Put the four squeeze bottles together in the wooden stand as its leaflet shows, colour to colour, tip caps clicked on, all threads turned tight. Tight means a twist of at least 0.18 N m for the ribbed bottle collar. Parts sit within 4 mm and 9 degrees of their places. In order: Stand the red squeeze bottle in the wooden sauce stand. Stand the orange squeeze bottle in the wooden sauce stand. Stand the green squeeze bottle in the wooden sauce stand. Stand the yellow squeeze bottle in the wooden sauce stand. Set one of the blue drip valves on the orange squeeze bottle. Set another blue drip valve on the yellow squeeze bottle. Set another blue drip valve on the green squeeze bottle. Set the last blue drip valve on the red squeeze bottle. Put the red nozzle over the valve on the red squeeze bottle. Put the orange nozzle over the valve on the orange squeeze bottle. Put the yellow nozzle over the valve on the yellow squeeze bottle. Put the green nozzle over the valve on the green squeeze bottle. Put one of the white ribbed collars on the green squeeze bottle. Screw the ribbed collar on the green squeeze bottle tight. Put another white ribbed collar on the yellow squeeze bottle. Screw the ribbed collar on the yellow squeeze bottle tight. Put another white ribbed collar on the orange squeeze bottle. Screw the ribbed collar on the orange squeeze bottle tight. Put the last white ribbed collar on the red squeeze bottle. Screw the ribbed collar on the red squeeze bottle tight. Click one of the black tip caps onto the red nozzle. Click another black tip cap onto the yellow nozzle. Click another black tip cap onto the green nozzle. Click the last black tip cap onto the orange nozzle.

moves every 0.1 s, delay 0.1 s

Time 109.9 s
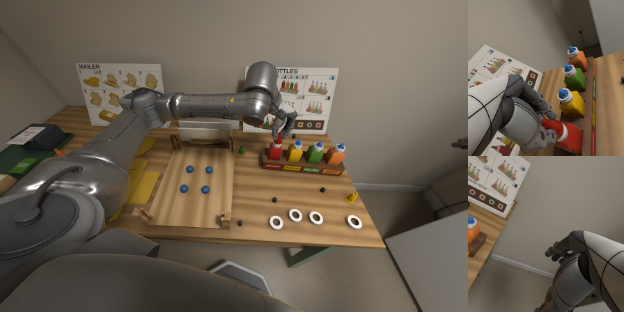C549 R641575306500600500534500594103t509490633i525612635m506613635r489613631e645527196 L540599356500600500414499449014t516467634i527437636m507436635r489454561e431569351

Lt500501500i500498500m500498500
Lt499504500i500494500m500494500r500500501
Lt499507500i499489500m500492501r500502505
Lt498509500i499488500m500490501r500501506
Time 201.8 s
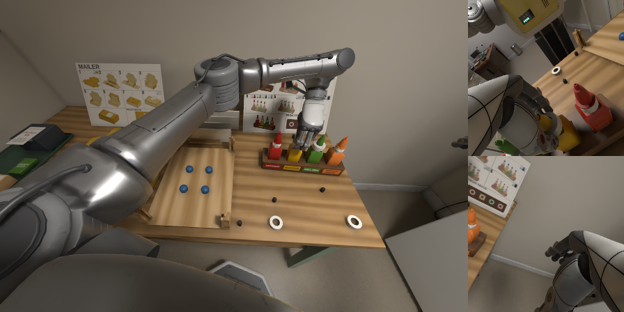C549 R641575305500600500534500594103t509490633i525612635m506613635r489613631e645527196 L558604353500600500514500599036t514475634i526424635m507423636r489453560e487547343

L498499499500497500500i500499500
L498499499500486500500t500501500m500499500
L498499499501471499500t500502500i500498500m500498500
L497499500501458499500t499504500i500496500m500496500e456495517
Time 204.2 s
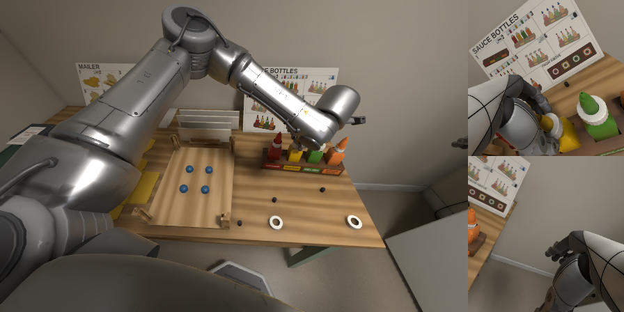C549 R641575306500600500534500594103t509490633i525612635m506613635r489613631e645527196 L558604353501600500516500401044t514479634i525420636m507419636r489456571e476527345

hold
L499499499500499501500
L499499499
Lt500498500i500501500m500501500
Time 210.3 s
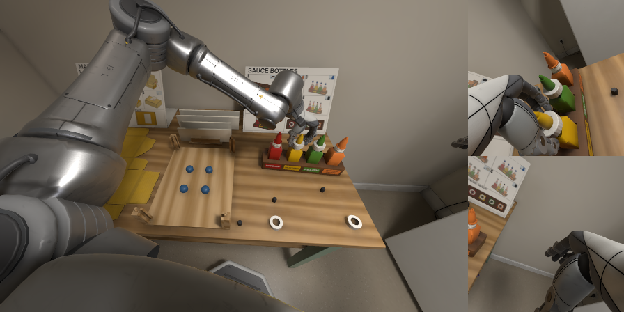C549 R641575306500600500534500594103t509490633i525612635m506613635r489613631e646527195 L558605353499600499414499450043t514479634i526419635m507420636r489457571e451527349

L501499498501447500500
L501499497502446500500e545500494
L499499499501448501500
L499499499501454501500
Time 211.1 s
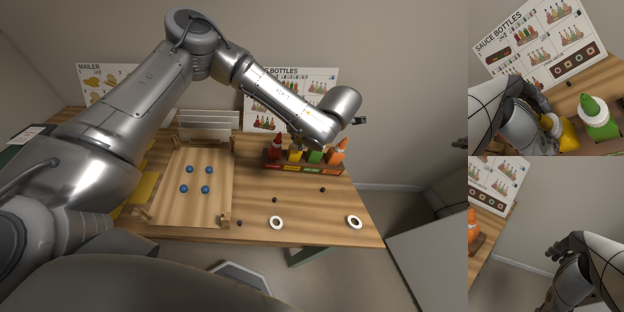C549 R641575306500600500534500594103t509490633i525612635m506613635r489613631e645527196 L558604353501600500514500401043t514479634i526419635m507420636r489457571e477528345

L499499499
L499499499500500500500
hold
Lt501496500i500503500m500504500
L498499499500502500500t501495500i500505500m500506500
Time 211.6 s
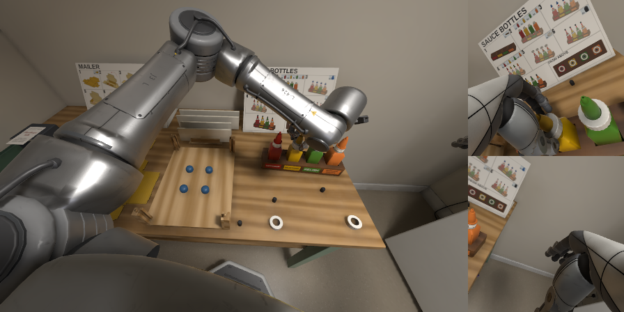C549 R641575306500600500534500594103t509490633i525612635m506613635r489613631e645527196 L558604353500600500516500401040t514478634i526421635m507422636r489457571e478528345

L498499499500503500500t501495500i500505500m500506500
Lt500500499i500505500m500501500
L499499500500501500500i500505500
Lt500498500i500501500m500502499
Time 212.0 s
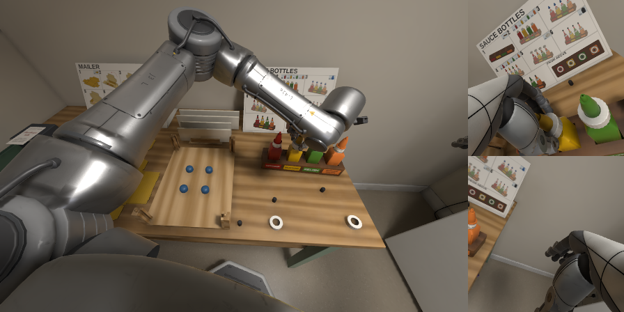C549 R641575306500600500534500594103t509490633i525612635m506613635r489613631e645527196 L558604353500600500513500401038t514479634i526426636m507424636r489457571e477528345

L499499499500507500500t501485498i499505499m499508498r500500499
L498499499500521500500t503472494i498510497m499513496r500500497
L498499500500535500500t503468491i498514496m499515495e469500509
L497500500499546500500t503468490i498515496m500516494r500500497
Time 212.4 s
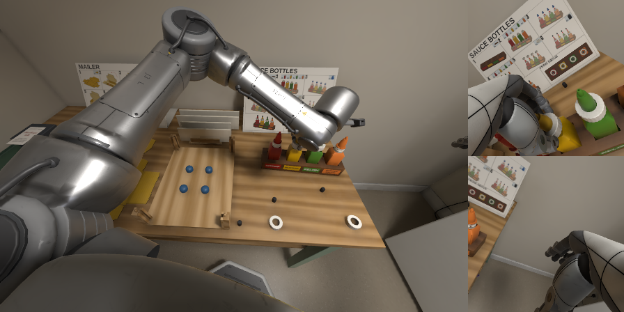C549 R641575306500600500534500594103t509490633i525612635m506613635r489613631e645527196 L558604353499600500486500401034t514475634i525426635m506425636r489457569e470528347

L497500499499552499500t503466488i498516495m500518493r500500497e455504510
L498499500499554499500t503466488r500500497
L498500500500555499500t503467488r500500497e461502505
L497500500499555499500t503467488r500499497
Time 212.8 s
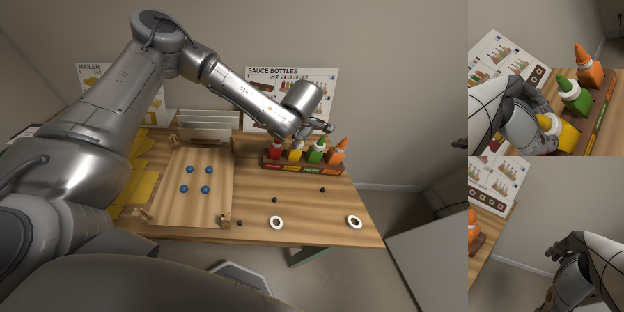C549 R641575306500600500534500594103t509490633i525612635m506613635r489613631e645527196 L558605353498600501416499446033t514475634i526427635m507425635r489457564e453528350

L497500500499551499500t503467488r500499497e488479495
L498500501499542499500t503467489
L498499502499535499500t503467489r500499498e509482494
L499499501499533499500t503467489e502517505
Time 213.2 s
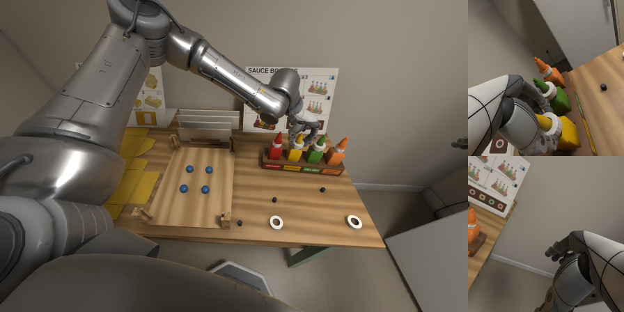C549 R641575306500600500534500594103t509490633i525612635m506613635r489613631e645527196 L558605354499600500400499496033t514475634i526426635m507425635r489456562e451520348

L499500500500537500500t503467489r500499499e499553514
L498500500499541500500t503467488r499498499
L498500500499545500500t503467488
L499500499499550501500t503467489
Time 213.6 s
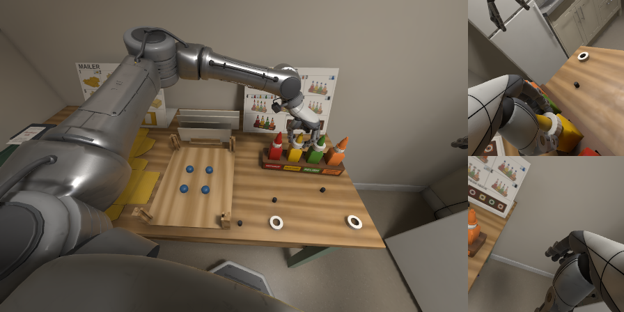C549 R641575306500600500534500594103t509490633i525612635m506613635r489613631e646527196 L558605354500600501418500558033t514475634i526426635m507425635r489453560e453540352

L499500498499550501500t502467489
L499500498499545501500t502467489
L499500499499536501500t502467489e544509490
L499499499500528501500t502467489
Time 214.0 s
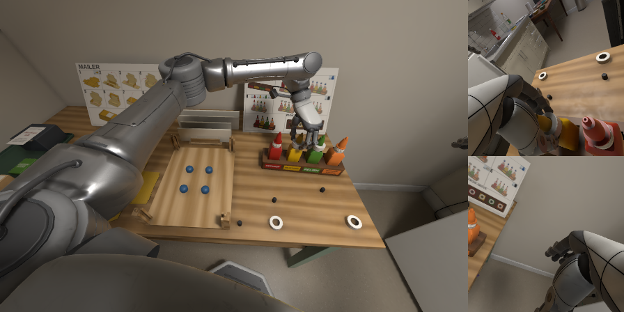C549 R641576305500600500534500594103t509490633i525612635m506613635r489613631e645527196 L558605353501600500460501591033t514475634i525426635m507425635r488453560e469549350

L499499499500518501500t502467489
L499499499500509501500t502467489
Lt502467489
Lt502467489
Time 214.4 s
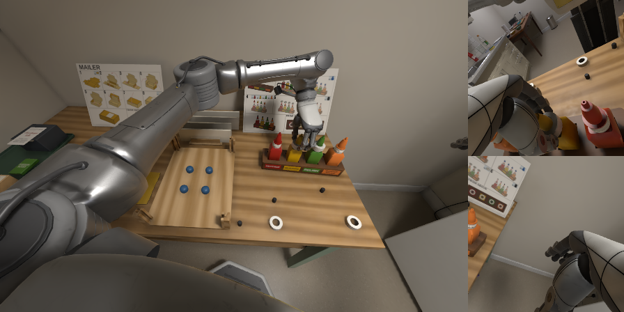C549 R641576306500600500534500594103t509490633i525612635m506613635r489613631e645527196 L558605353500600499474501597033t514475634i525425635m507425635r488453560e474550348

Lt502467489
Lt500483496i499509498m500509497
L498499500501501500500t500499500i499500500m499500500
Lt500501500i500499500m500499500
Lm500499500
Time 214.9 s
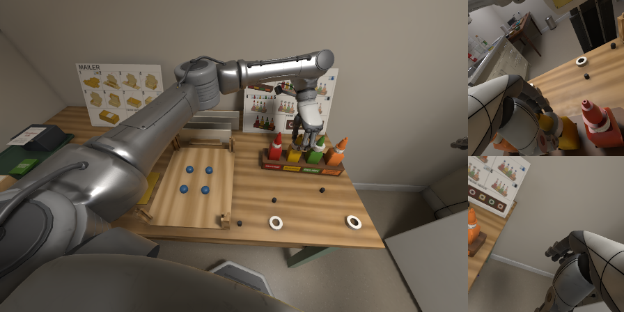C549 R641576305500600500534500594103t509490633i525612635m506613635r489613631e645527196 L558605354500600500475500597036t514476634i525423636m506424636r488453560e475549348

Lt500500499i500500499m500499500
Lt500501500i500499500m500499500
Lt499505500i500496500m500495500
L499492499i500495500m500494499r500501503
L499480498500498500500t499506500i500492500m500493500r500501505
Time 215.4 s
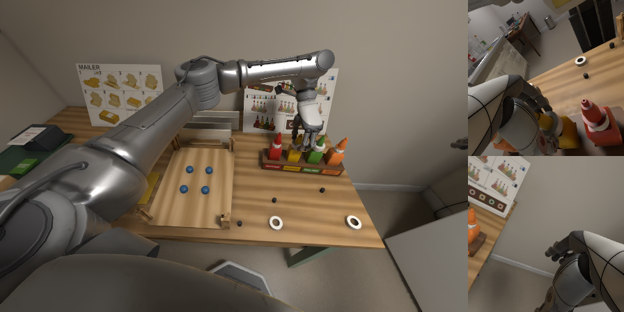C549 R641576305500600500534500594103t509490633i525612635m506613635r489613631e645527195 L558604354500600500475500597045t514480634i525419635m506419635r488453561e475549348

L499468497500495500500t499507500i500491500m500492500r500501506e497482499
L499460496500490500500i500494500r500501506e493476500
L503465491500488500500i500498500r501501505
L508477483500487499500r501502504
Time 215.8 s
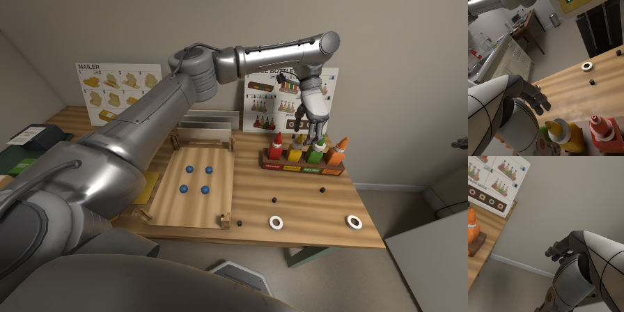C549 R641575305500600500534500594103t509490633i525612635m506613635r489613631e645527195 L559590352499600500464499593059t512487634i525411635m506411635r489455569e472540349

L514492475500486499500
L517502469499484500500
L518507466499482500500r500500501e498495500
L518508466500482499500e498491499
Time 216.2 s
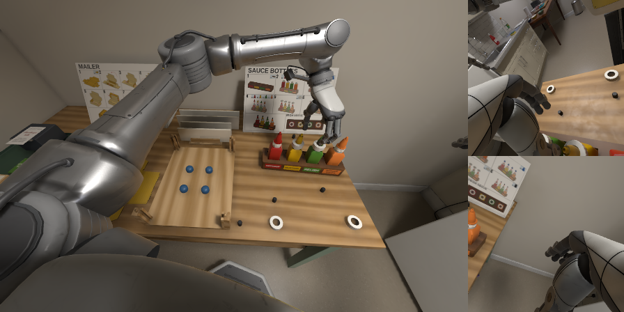C549 R641575305500600500534500594103t509490633i525612635m506613635r489613631e645527196 L565589342499600500447499585060t512487634i525411635m506411635r490457571e469537349

L517507466500482498500
L517507467500482499500
L517507469500481499500
L517508469500481499500
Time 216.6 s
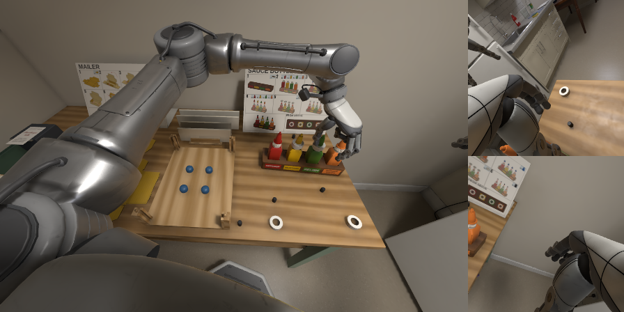C549 R641575305500600500534500594103t509490633i525612635m506613635r489613631e645527196 L574593327499600500424499565060t512487634i525411635m506411635r489456572e470531348

L516507469500481498500e512477491
L516507469500481499500e517470486
L516507469500482499500
L517508469501482499500
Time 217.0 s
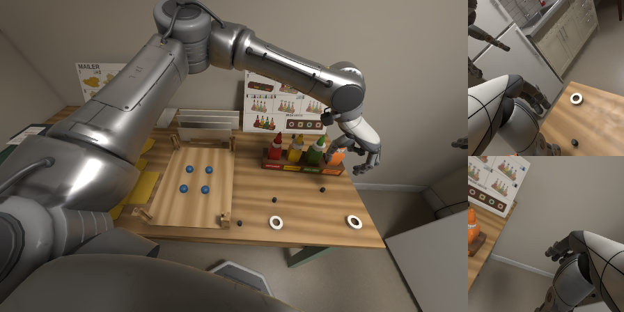C549 R641575305500600500534500594103t509490633i525612635m506613635r489613631e645527196 L581596315499600500409499542060t512487634i525411635m506411635r489456572e477519342

L517510469501482499500
L516512468500482499500e528489483
L515517469500482499500
L515522470500481498500
